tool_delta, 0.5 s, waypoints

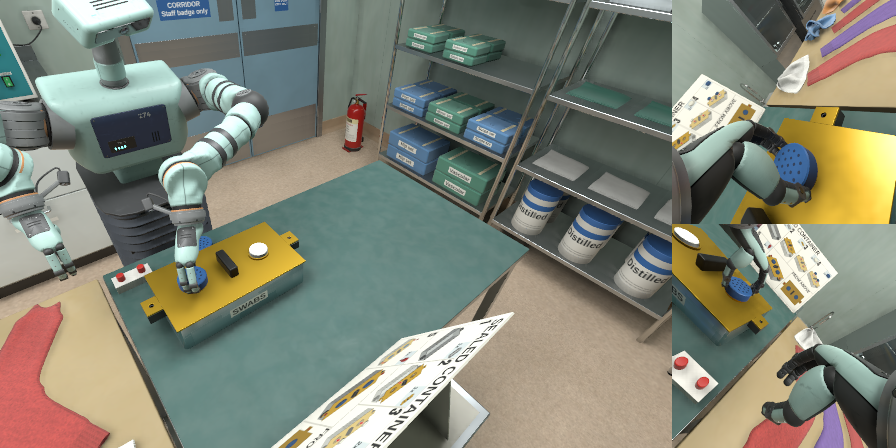R -491 539 473, -2 100 3, 65 3 -76, 34, tips 13 16 104, 18 63 105, 3 63 105. L -261 575 485, 0 100 0, -25 0 97, 50, tips 13 -7 105, 18 -69 105, 3 -69 105. Base. Camera 1517, 4 65 76, 100 -6 0

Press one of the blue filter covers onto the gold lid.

R500500500500500500501i500500500m500500500 L500500507500500500485t504459488i499527493m501516496 B500500500
